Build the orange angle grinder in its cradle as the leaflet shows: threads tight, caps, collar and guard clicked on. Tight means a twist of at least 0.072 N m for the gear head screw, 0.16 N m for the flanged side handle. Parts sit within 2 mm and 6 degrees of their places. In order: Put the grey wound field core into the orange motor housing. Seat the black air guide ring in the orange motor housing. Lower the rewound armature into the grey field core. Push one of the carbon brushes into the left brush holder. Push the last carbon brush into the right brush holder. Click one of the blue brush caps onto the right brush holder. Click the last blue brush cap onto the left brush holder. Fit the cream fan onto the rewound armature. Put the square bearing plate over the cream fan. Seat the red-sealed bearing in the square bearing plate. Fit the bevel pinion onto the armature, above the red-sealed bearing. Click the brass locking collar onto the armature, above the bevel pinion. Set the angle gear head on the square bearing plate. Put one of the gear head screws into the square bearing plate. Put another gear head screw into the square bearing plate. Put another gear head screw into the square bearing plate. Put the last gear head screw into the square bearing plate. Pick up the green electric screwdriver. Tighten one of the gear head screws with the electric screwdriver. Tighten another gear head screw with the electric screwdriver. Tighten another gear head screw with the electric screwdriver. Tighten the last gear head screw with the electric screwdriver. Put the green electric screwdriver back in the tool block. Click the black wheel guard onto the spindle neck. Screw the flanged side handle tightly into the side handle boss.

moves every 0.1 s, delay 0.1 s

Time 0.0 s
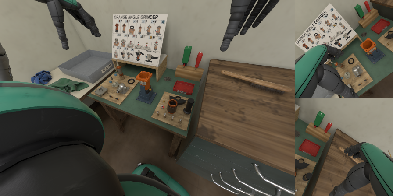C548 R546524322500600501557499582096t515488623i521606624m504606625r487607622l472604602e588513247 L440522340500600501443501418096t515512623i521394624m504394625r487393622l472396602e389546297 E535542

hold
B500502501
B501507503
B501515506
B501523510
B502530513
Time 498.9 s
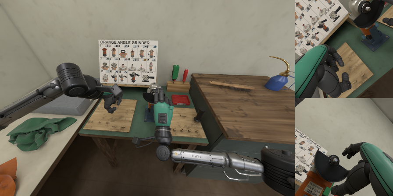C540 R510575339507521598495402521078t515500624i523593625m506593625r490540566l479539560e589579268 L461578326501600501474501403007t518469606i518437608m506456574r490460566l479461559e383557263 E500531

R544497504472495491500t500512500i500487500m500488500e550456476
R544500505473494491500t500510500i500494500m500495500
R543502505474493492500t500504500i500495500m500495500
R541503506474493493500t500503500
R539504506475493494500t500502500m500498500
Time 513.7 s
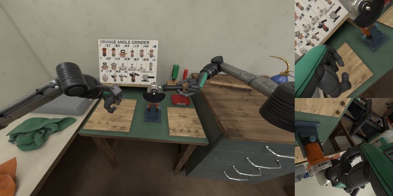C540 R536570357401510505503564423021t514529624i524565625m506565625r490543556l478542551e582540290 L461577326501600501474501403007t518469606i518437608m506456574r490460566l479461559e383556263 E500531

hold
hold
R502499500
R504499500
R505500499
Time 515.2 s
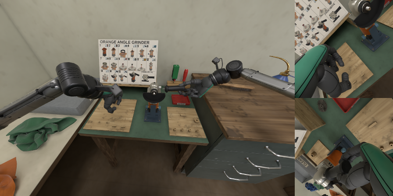C540 R538570356401510504511594532021t514529624i524565625m506565625r490543556l478542551e611541265 L461577326501600501474501403007t518469606i518437608m506456574r490460566l479461559e383556263 E500531

R500499499549496498500
R500499500546496498500
R500500500543496498500
R500501500540496498500
R501501500537497499500e491538492
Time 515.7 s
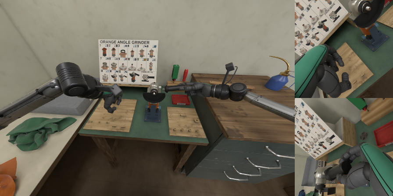C540 R538570356401511503506533594021t514529624i524565625m506565625r490543556l478542551e616551253 L461577326501600501474501403007t518469606i518437608m506456574r490460566l479461559e383556263 E500531

R502500501524499500500
hold
hold
hold
hold
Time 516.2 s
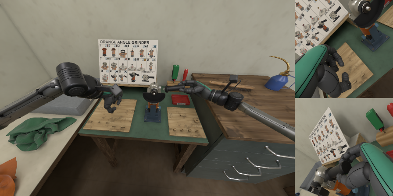C540 R538570356401511504504499600021t514529624i524565625m506565625r490543556l478542551e614562251 L461577326501600501474501403007t518469606i518437608m506456574r490460566l479461559e383557263 E500531

hold
R500501500500501502500
R499502500500501504500
R499502499500501504500e496513497
R499501500500502504500e495514496
R499502500501502504500
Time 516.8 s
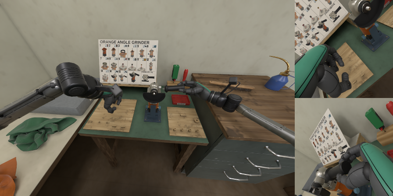C540 R538571356400506505505499600021t514529624i524565625m506565625r490543556l478542551e612565250 L461577326501600501474501403007t518469606i518437608m506456574r490460566l479461559e383556263 E500531

R499501500501501505500
R498502500500501505500
R498502500500502504500e494513497
R499501500500502504500
R499502500500501504500
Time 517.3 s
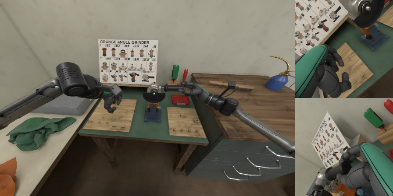C540 R537571357400498508508499600021t514529624i524565625m506565625r490543556l478542551e610571248 L461577326501600501474501403007t518469606i518437608m506456574r490460566l479461559e383556263 E500531

hold
hold
Rt505531487i497481493
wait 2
R498499499500500499500e498503499
R497499499e497504499
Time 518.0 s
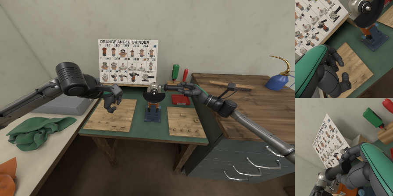C540 R537572357401495509509499600021t514529624i524565625m506565624r490543556l478542551e608574247 L461577326501600501474501403007t518469606i518437608m506456574r490460566l479461559e383556263 E500531

R496499500e497504500
R495499500e497504501
R495499500e497504501
R496499500e497504500
R497499500e497504500
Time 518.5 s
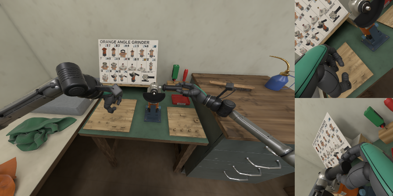C540 R535572357401496509509499600021t514529624i524565625m506565624r490543556l478542551e607576247 L461577326501600501474501403007t518469606i518437608m506456574r490460566l479461559e383556263 E500531

Re497504500
R498500499
hold
R500499500
R500500500
hold
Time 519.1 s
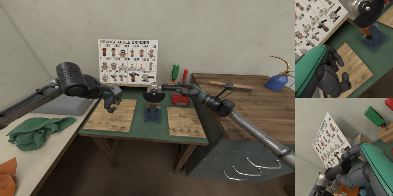C540 R535572357401496509509499600021t514529624i524565625m506565624r490543556l478542551e606577248 L461577326501600501474501403007t518469606i518437608m506456574r490460566l479461559e383556263 E500531

hold
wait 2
R499499499492500500500e506491500
R498499499484500501500
R498499499481500502500
R498500499481500502500
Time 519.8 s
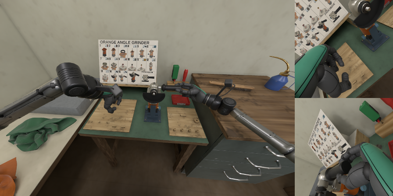C540 R534572357401496510509514599021t514529624i524565625m506565624r490543556l478542551e608573248 L461577326501600501474501403007t518469606i518437608m506456574r490460566l479461559e383557263 E500531

R498499499481500501500
R498499499481499501500
R498499499481499501500
R499500499481500501500
R499499499480500501500
